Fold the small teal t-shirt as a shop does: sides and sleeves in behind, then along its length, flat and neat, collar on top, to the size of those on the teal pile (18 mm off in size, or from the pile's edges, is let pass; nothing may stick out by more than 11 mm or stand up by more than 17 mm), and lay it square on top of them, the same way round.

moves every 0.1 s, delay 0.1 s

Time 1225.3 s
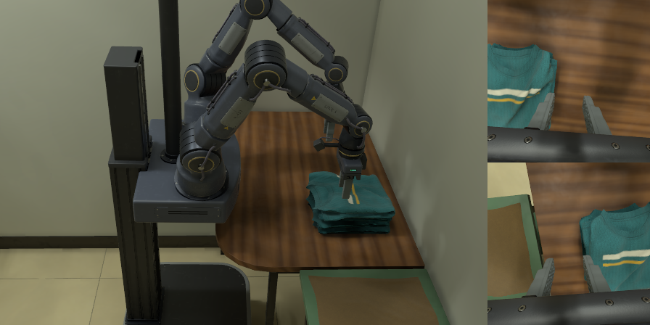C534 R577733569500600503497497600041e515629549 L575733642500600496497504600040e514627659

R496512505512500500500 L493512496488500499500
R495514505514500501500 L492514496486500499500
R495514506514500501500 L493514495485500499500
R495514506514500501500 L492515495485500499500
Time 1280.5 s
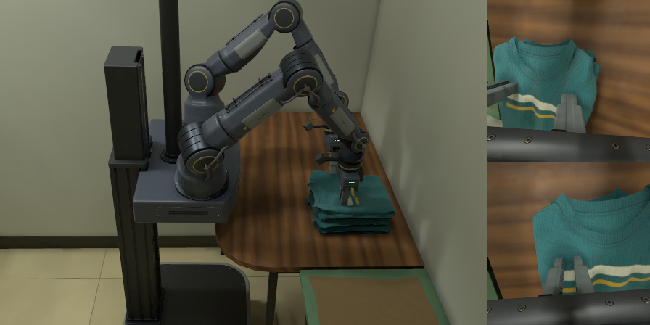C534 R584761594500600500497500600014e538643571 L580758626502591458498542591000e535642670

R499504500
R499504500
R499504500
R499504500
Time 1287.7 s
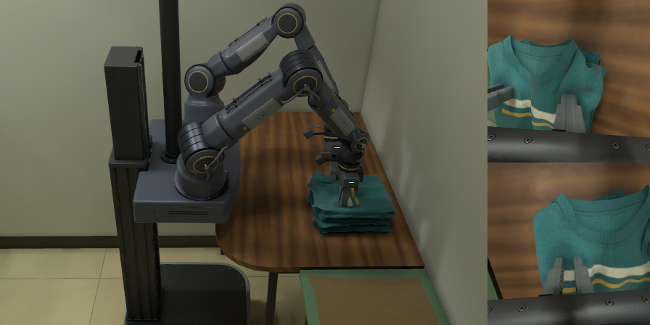C534 R584761594500600500497500600014e538643571 L580762623502591458498542591000e538646669

R499486500 L500487500
R499486499500500500486 L499486501
R499485497 L499485502503500500500
R498483496 L499483502507500500500
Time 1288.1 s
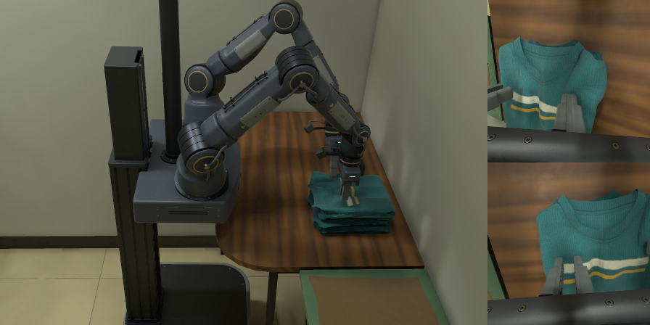C534 R584755593500600500497500600014e535640570 L580757624502591458498542591000e535642669

R497481495 L499482502509500501500
R497480494 L498480503509500501500
R497479493 L498478505509500501500
R496478491 L497477506509500500500
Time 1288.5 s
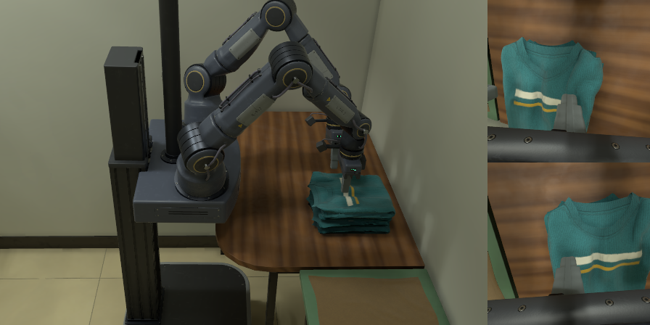C534 R583747591500600500497500600000e531636567 L580749625501595470498530595000e529637662

R496477490 L497476507508500500500
R496476489 L497474508508500501500
R495475489500500501500 L496473509509500501500
R495474488 L496471509509500501500
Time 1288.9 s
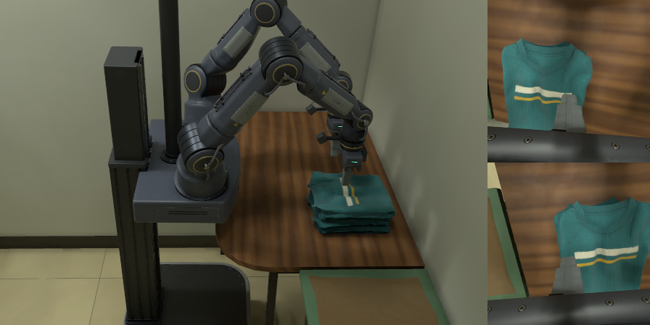C534 R581738587500600500497500600000e525632563 L579739628501598481497519598000e521632657

R495472487 L495469510509500501500
R495472487 L495469511508500501500
R495471486 L495467511508500500500
R495471486 L496468511508500500500
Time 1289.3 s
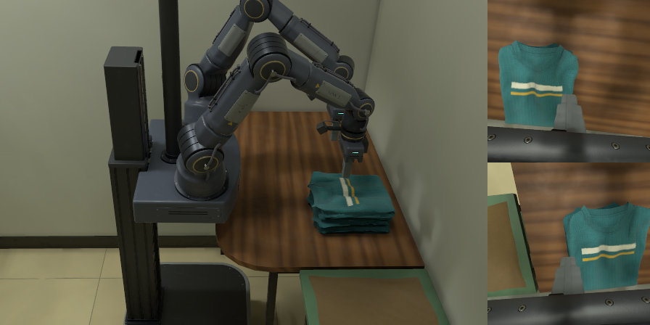C534 R579726581499600500497500600000e517628559 L578726632500600494497506600000e514628655

R496481491 L497479507505500501500
L498492503502500501500
hold
hold
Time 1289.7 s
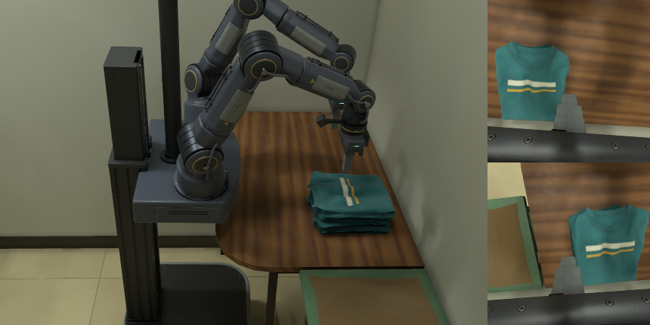C534 R578720578499600500497500600000e512625556 L577719634500600500497500600000e510626655

hold
hold
R499499501 L499500500
hold
L499500501
L499500501
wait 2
L498503502500507500516e501501499
L497508505500514500500
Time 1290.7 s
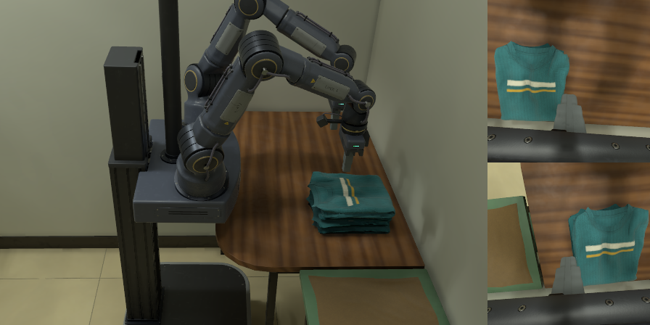C534 R578720578499600500497500600000e512625556 L577720634500600500497500600000e510626655

L497510506500518500500
L497510506500518500500
L497510505500518499500
L496511505500518499500
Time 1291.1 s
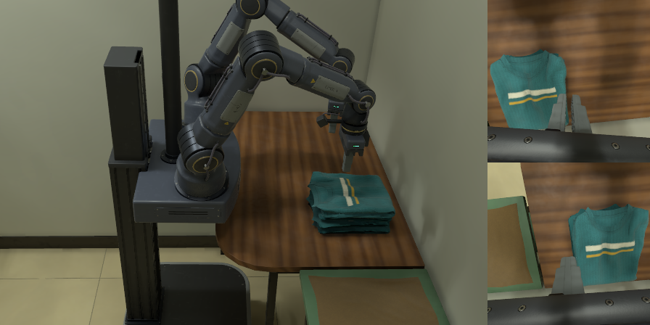C534 R578720578499600500497500600000e512626556 L576723636500600500520500598015e511626657

L497510504500518500500
L497511504500518500500
L497511504500518500500
L497512504500518500500
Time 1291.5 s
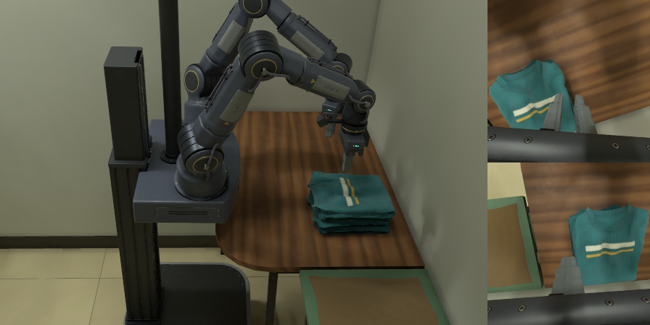C534 R578720578499600500497500600000e512625556 L576728638500600500545500589016e513627660

L497512504500518500500
L497512504500518500500
L497512503500518500500
L497512503500517500500
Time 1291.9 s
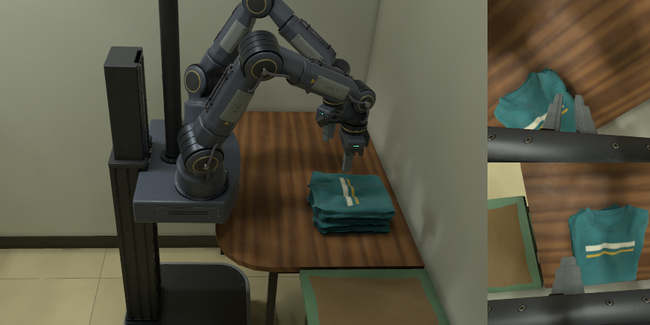C534 R578720578499600500497500600000e512625556 L575733640500600500567500574016e516628662

L497513503500518500500
L498513502500518500500
L498513502500518500500
L497513501500518499500
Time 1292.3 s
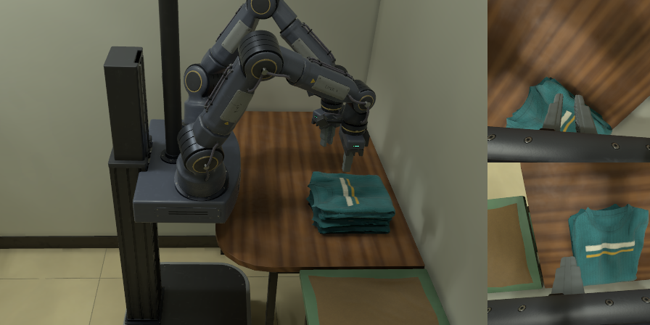C534 R578720578499600500497500600000e512625556 L574739641500600500584500555016e519630664

L497513501500518499500
L497513500499517500500e508505500
L497514501500513500500e509506499
L498515500500509500500e509507499
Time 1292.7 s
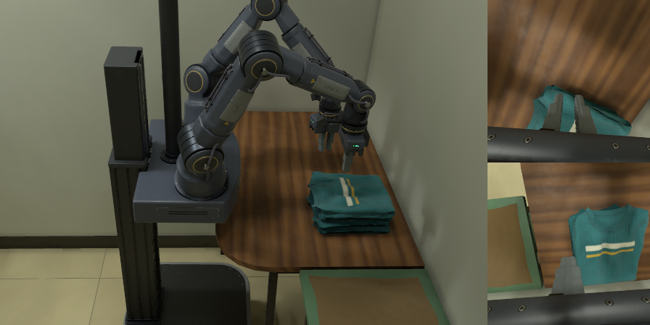C534 R578720578499600500497500600000e512625556 L573745641500600500595500532016e522631665

L497516500500508500500e510508499
L497516500500507500500
L497516500500507500500
L498516500500507500500
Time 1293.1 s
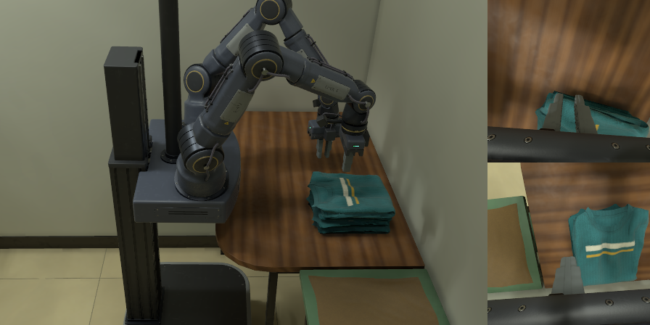C534 R578720578499600500497500600000e512625556 L573752641500600500598500519016e526634664

L498517500500507500500
L497517499500507500500
L498515499499507499500
L498513500500507499500
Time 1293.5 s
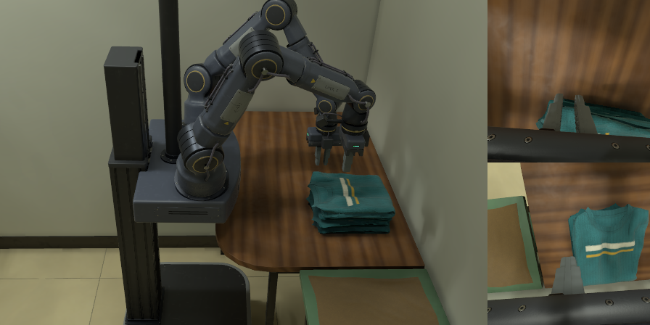C534 R578720578499600500497500600000e512625556 L572759640500600500600500509016e530638663

L499512500500504500500
L499511499
L499511500
L499510500
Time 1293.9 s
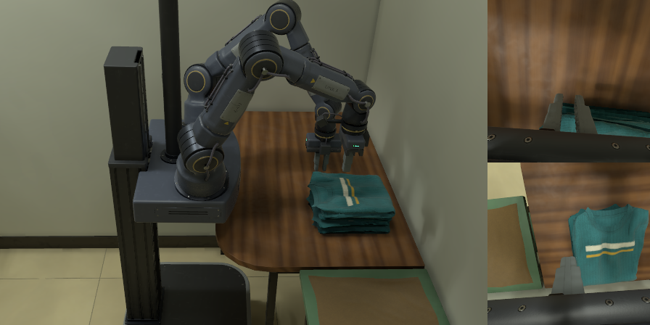C534 R578720578499600500497500600000e512625556 L572764640500600500600500503016e533641663

L499509500
L500508499
hold
hold
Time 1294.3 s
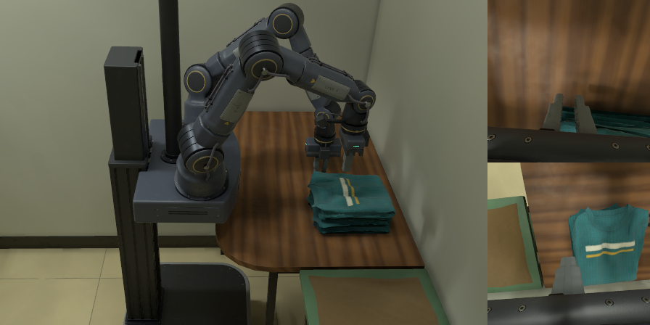C534 R578720578499600500497500600000e512625556 L572768640500600500600500503016e535644661

hold
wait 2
L499499499
L499499497500501500500
L499498495
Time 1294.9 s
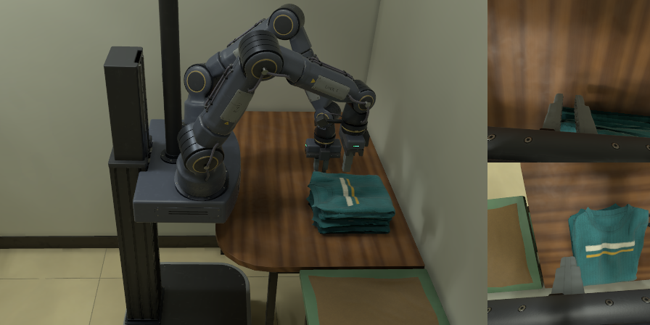C534 R578720578499600500497500600000e512625556 L572769640500600500600500503016e536644661

L499497495
L499497495
L500498494
L500499494
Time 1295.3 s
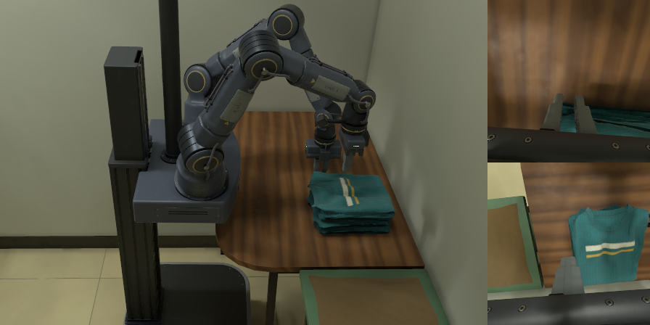C534 R578720578499600500497500600000e512625556 L572768637500600500600500502016e535644660

L500499494
L499499495
L499499496
L499500496
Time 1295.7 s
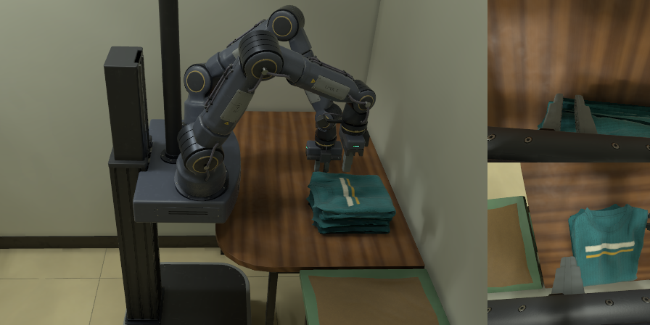C534 R578720578499600500497500600000e512625556 L572768635500600500600500502016e535644658

L500500496
L500499497
L499499497
hold
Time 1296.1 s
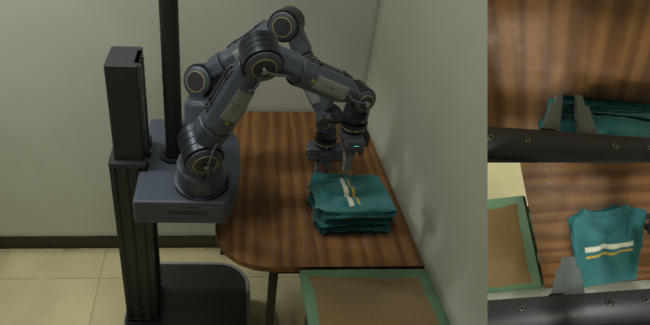C534 R578720578499600500497500600000e512625556 L572768633500600500600500502016e535644657

L499500498
hold
hold
hold
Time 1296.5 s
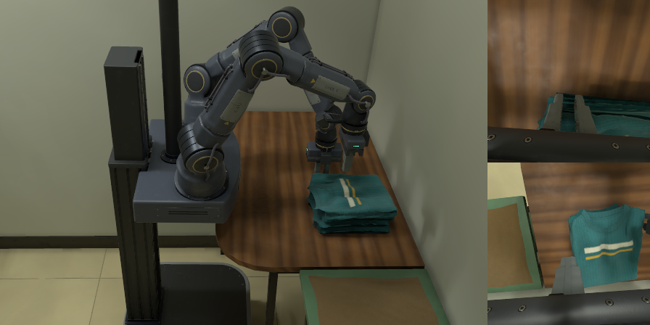C534 R578720578499600500497500600000e512625556 L572768633500600500600500502016e535644657

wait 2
R499500500 L499499501
R499506499 L499499504
R499513498 L499499506
R499516497 L499499507
R499515497 L499498507
